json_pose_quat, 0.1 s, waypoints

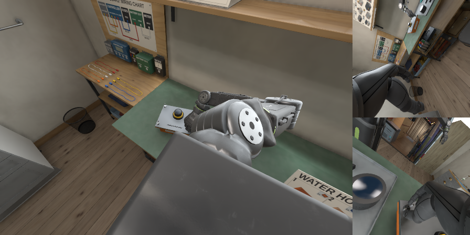R 204 -436 908, 0 0 -100, 33 94 1, 6, tips 12 26 104, 13 53 105, 5 37 63, -8 34 56, -18 33 50. L 496 401 1091, 42 3 -91, -9 100 0, 56, tips 13 -5 105, 20 -74 106, 5 -74 106, -8 -34 55, -18 -33 50. Base. Head -60 53. Camera 88 -64 1532, 30 -52 -80, -87 -50 0
{"right": {"position": [0.204, -0.436, 0.908], "rotation": [0.001, 0.167, 0.986, 0.003], "gripper": 0.006, "thumb": [0.012, 0.026, 0.104], "index": [0.013, 0.053, 0.105], "middle": [0.005, 0.037, 0.063], "ring": [-0.008, 0.034, 0.056], "little": [-0.018, 0.033, 0.050]}, "left": {"position": [0.496, 0.401, 1.091], "rotation": [0.217, -0.042, 0.975, 0.007], "gripper": 0.056, "thumb": [0.013, -0.005, 0.105], "index": [0.020, -0.074, 0.106], "middle": [0.005, -0.074, 0.106], "ring": [-0.008, -0.034, 0.055], "little": [-0.018, -0.033, 0.050]}, "base": [0.000, 0.000, 0.000], "head": [-1.046, 0.930]}

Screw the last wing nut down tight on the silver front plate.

{"right": {"rotation": [0.000, 0.327, 0.945, 0.002], "thumb": [0.012, 0.025, 0.104], "middle": [0.005, 0.036, 0.061], "ring": [-0.008, 0.034, 0.055], "little": [-0.018, 0.032, 0.050]}, "head": [-1.039, 0.931]}
